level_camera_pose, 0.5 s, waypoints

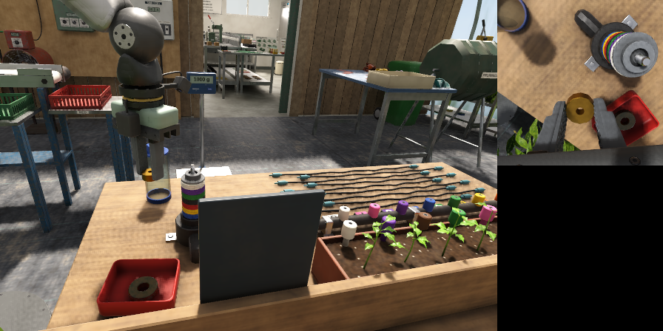R -167 241 476, 0 100 0, 87 0 -50, 28. Camera 397, 2 42 91, 100 -6 0
R458560369500600500587500450028

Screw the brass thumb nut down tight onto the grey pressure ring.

R476552372500600500599500486000
